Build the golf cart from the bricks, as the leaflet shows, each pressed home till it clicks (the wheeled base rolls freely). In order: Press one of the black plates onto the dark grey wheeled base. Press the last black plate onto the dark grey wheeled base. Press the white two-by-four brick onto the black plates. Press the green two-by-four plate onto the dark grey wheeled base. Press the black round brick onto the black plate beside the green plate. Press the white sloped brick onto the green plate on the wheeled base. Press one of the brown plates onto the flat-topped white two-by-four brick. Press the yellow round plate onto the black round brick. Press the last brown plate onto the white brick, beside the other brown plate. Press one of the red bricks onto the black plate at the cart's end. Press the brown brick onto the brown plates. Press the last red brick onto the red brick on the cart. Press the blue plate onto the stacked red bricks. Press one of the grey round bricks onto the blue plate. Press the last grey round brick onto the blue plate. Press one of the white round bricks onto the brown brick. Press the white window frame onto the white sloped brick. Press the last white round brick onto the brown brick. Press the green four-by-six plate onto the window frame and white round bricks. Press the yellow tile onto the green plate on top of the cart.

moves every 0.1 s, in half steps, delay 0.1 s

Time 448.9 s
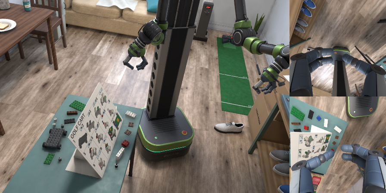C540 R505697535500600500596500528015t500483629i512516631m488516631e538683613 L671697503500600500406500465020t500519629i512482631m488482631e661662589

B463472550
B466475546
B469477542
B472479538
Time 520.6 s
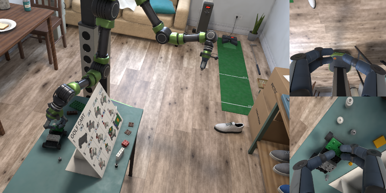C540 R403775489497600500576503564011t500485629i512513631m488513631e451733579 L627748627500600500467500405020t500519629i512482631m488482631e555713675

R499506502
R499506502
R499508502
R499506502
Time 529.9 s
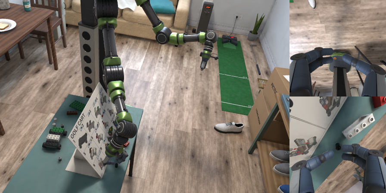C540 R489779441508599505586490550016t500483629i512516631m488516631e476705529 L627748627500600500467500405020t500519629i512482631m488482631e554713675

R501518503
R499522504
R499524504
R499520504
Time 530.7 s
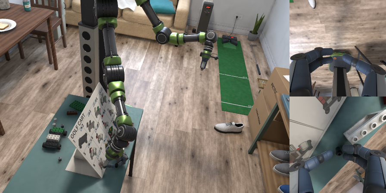C540 R489786441508599505586490550022t500480629i512519631m488519631e477703527 L627748626500600500467500405020t500519629i512482631m488482631e554713675

hold
Rt500505500i500495500m500495500
hold
Rt500505500i500495500m500495500
Rt500505500i500495500m500495500
Rt500505500i500495500m500495500
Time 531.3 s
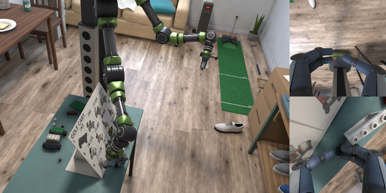C540 R489786441508600505586490550013t500484629i512515631m488514631e477703527 L627748627500600500467500405020t500519629i512482631m488482631e554713675

Rt500505500i500495500m500495500
Rt500499500i500498500m500500499
Rt500502499i500499499m500499499
Rt500503497i500498498m500498498
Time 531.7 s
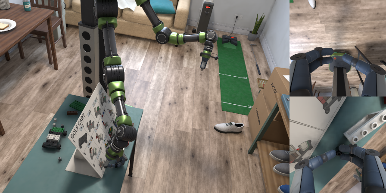C540 R489786441508600505586490550007t500487630i512511631m488511631e477703527 L627748627500600500467500405020t500519629i512482631m488482631e554713675

Rt500504498
Ri500499499m500498499
Rt500502499
hold
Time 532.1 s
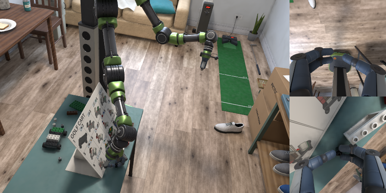C540 R489786441508599505586490550006t500488629i512511631m488512630e477703527 L627748626500600500467500405020t500519629i512482631m488482631e554713675

hold
R499470502
R497440501499504497500
R499400497494512498500
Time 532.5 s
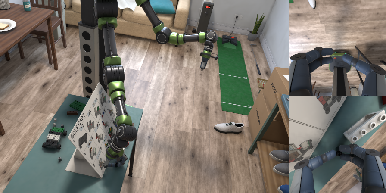C540 R489784441508600505586490550007t500488629i512511631m488512630e477703527 L627748626500600500467500405020t500519629i512482631m488482631e554713675

R499374491489520496500i500498499
R504354478483524494500
R506350466476526491500m500497499
R512352451470526489500
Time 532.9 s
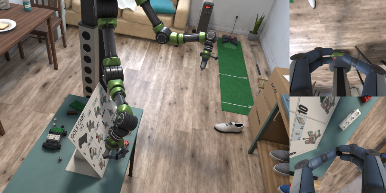C540 R490763438512599497591491541006t500488629i512511630m488512630e476707531 L627748627500600500467500405020t500519629i512482631m488482631e554713675

R515356444465524485500
R518356442463522484500
R520356452462520481500
R529356479461520479500
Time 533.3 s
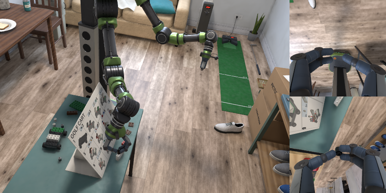C540 R492738428518595474595490530006t500488629i512511630m488511631e476705528 L627748626500600500467500405020t500519629i512482631m488482631e554713675

R539364517461518474500
R548394565464518471500
R554428606469516469500
R549462636479512471500
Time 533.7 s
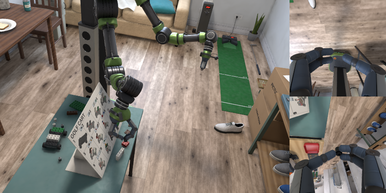C540 R500716431527583451596482522006t500488629i512511630m488511631e478707531 L627748627500600500467500405020t500519629i512482631m488482631e554713675

R529480648488508476500
R483490641493508485500
R436496623497508492500
R392496594499508504500
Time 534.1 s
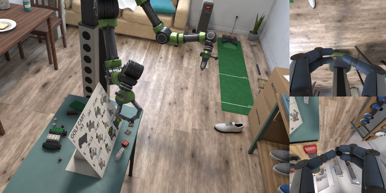C540 R503712454534574442594471518006t500488629i512511630m488511631e477720548 L627748627500600500467500405020t500519629i512482631m488482631e554713675

R365496569498508510500
R350496550500508517500
R347498543499508519500
R347498543502506522500
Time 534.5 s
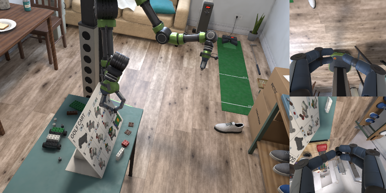C540 R481711466527575440596477514006t500488629i512511630m488511631e468727559 L627748627500600500467500405020t500519629i512482631m488482631e554713675

R346500544503506525500
R347500547505504526500
R350500550507504526500
R353500555511502528500
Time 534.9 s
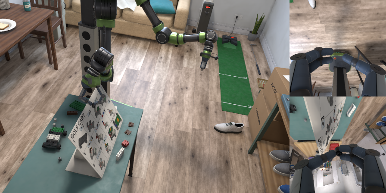C540 R455711473515579441599490511006t500488629i512511630m488511631e461729565 L627748627500600500467500405020t500519629i512482631m488482631e554713675

R354502558515502529500
R355504561517500528500
R355506561520498527500
R353508549525496524500
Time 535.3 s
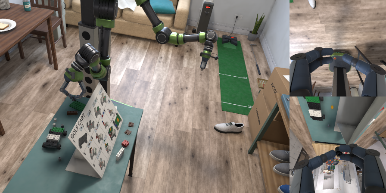C540 R430712483502585448599504511006t500488629i512511630m488511631e455731569 L627748627500600500467500405020t500519629i512482631m488482631e555713675

R351512531528492521500
R359520487534486517500
R374532450541478511500
R404564432544472502500
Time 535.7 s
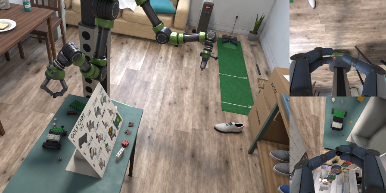C540 R405715486494593463597513519006t500488629i512511630m488511631e448729566 L627748627500600500467500405020t500519629i512482631m488482631e555713675

R439598441544470495500
R479626477542472490500
R508638514539474487500
R523644534535474487500
